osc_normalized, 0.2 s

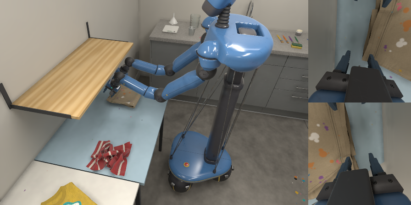R 759 -77 857, 52 18 -83, 85 1 53, 55. L 758 71 856, 52 -17 -83, -85 0 -53, 55. Base. Camera 137 1315 1851, 16 -76 -62, -97 -23 2

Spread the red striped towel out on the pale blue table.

[0.000, 0.000, 0.000, 0.000, 0.000, 0.000, -0.17, 0.000, 0.000, 0.000, 0.000, 0.000, 0.000, -0.18, -0.003, 0.071, 0.000]
